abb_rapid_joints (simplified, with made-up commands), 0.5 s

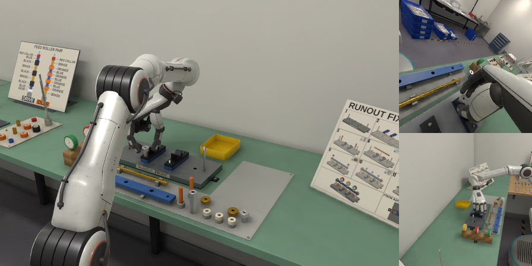R joints -13 40 65 1 107 -147, 621 248 58, -1 -1 -100, -50 87 0, 31, tips 21 40 177, 34 93 178, 9 92 178, -14 57 94, -30 55 84. Torso joints 373. Base. Camera -307 -487 651, 79 45 -42, 49 -87 0
MoveAbsJ [-12.5,39.5,65.5,0.8,107.1,-146.7], v10, fine, tool0;
g_MoveTo 30.9;
Set_thumb [21.3,40.4,176.6];
Set_index [33.6,92.6,177.9];
Set_middle [9.1,92.5,177.8];
Set_ring [-14.0,57.1,94.1];
Set_little [-30.0,55.4,84.4];
Set_torso [373.1];
Set_base [0.0,0.0,0.0];

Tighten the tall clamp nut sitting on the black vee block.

g_MoveTo 4.5;
Set_thumb [21.5,50.5,175.7];
Set_index [33.7,85.6,177.9];
Set_middle [9.1,83.2,177.6];
Set_ring [-14.1,57.1,94.2];
Set_little [-30.4,55.4,84.5];
Set_base [0.2,0.1,0.0];
